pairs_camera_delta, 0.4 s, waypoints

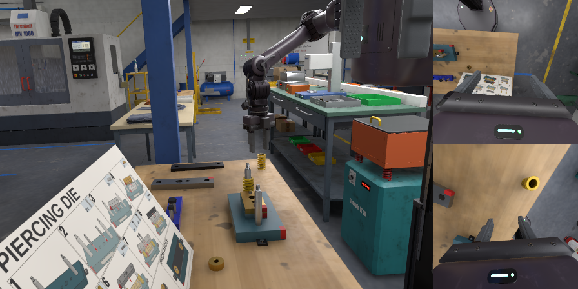R 153 11 1198, 4 97 25, 84 -17 52, 54. L 153 -95 318, 4 97 25, 2 25 -97, 110. Base. Camera 431, -4 -97 -25

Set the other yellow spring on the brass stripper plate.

R: position x=+28 y=+2 z=+108 rotation rx=+0.3 ry=-0.2 rz=+0.1 | L: position x=+0 y=+0 z=+1 rotation rx=-0.1 ry=+0.0 rz=+0.0 | base forward=+0 left=+0 turn_left=+0.0
